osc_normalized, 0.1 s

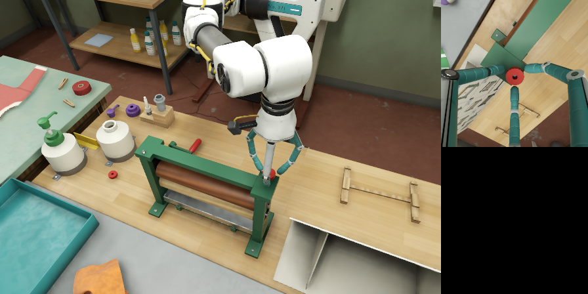R 630 169 265, 0 0 -100, -98 -18 0, 38, tips 0 -25 200, 22 13 199, -22 13 199. Base. Camera 1041 282 830, -58 -33 -75, -45 89 -5

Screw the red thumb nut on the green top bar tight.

[0.000, -0.002, -0.001, -0.002, -0.001, 0.361, 0.56, 0.000, 0.000, 0.000, 0.000, 0.000, 0.000, 0.000, 0.000, 0.000, 0.000, 0.000, 0.000]
